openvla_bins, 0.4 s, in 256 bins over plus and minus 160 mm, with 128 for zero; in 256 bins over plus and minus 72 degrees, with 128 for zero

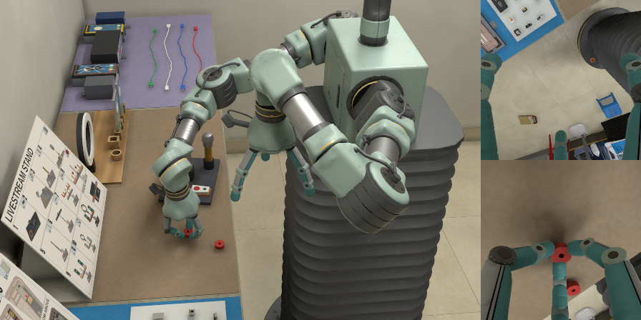R -136 187 1673, 10 72 69, 91 -35 23, 18, tips 0 -17 144, 15 9 145, -15 6 145. L 59 38 1263, 1 81 59, -8 -58 81, 142, tips 0 82 147, 71 -41 147, -71 -41 147. Base. Camera 1959, -1 -81 -59

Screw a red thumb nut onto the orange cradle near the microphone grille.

127 77 91 127 141 140 35 128 128 128 128 127 128 128 128 128 128 128 128 128 128 128 255 128 128 128 128 128 128 128 128 128 128 128 128
